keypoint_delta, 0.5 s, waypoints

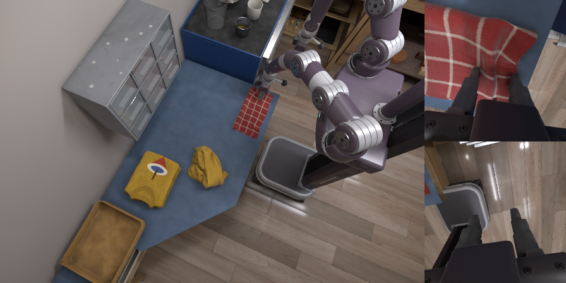R 447 1034 846, -1 100 1, 42 0 91, 44. L 286 1181 697, -4 100 -8, 41 9 91, 44. Base. Camera 1957, 0 94 33, 100 0 0

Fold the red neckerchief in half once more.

R500500500 L503502506501500504498499495
